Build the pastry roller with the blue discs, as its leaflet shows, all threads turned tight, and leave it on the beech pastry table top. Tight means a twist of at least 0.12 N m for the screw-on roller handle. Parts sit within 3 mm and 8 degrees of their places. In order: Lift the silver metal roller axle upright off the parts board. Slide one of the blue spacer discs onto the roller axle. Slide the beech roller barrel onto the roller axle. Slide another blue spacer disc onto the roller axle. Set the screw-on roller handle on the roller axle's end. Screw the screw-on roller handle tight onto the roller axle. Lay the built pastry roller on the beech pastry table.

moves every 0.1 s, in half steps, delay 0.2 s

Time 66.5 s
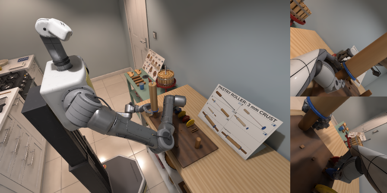C538 R546704463535592516458500591001t517541635i526557636m506559635r489545563e505650355 L500702458568499427427502432025t515472634i526432635m506431635r489432631e368680457

R498454499t501519492 Lt496467488
R497440494503500502500t501520492r500502499 Lt496467488
R492432486510500503500t501520493 Lt496467488
R484430472520502505500t501520493 Lt496467488
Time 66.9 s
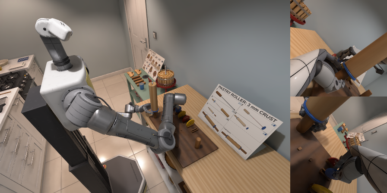C538 R546695463535592517458499591001t517541634i526557636m506559635r489546561e507648352 L500702458568499427427502432025t515472634i526432635m506431635r489432631e368680457

R477434461530504504500t501520493 Lt496467488
R471446455534506501500t501520493 Lt496467488
R468458456536506498500t501520493 Lt496467488
R470468457537508496500t501520492 Lt496467488
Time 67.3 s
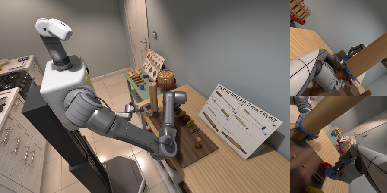C538 R542682457534589531460484590001t517541635i526557636m506559635r489547560e503651338 L500702458568499427427502432024t515472634i526432635m506431635r489432631e368680457

R470472457538508495500t501520492 Lt496467488
R467476457536510494500t501520492e421542437 Lt496467488
R468478456536510494500t501520492e418540442 Lt496467488
R467480453538510495500t501520492e422530440 Lt496467488
